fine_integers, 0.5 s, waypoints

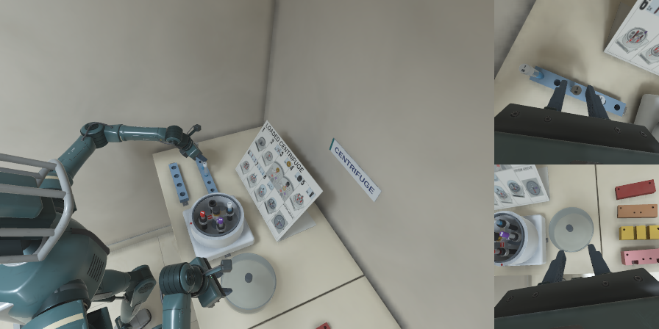R 409 -263 250, 50 0 -87, -1 -100 0, 43. L 616 330 106, 50 1 -87, 4 -100 1, 36. Base. Camera 300 -518 1050, 37 55 -75, 85 -52 3
40927,-26296,24997,-30343,123,-8117,4292,61569,33019,10600,-30313,-600,-8099,3598,0,0,0

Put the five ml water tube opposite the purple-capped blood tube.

40930,-26296,24994,-30343,124,-8116,4292,61573,33020,10559,-30311,-594,-8099,0,24,3,0
